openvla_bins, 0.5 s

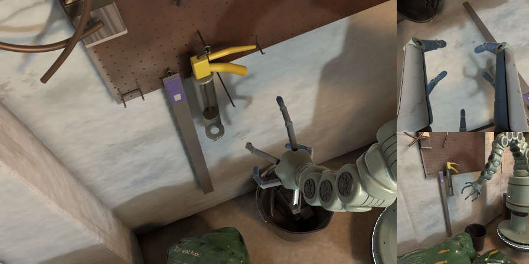R 187 53 1146, -24 -22 95, -52 -79 -31, 171, tips 0 -72 192, 53 -17 191, 35 49 191, -84 115 166, -48 -16 191. Camera 1821, -14 -47 -87

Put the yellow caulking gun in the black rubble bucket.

88 98 45 157 122 136 239 128 128 128 128 128 128 128 128 128 128 128 128 128 128 128
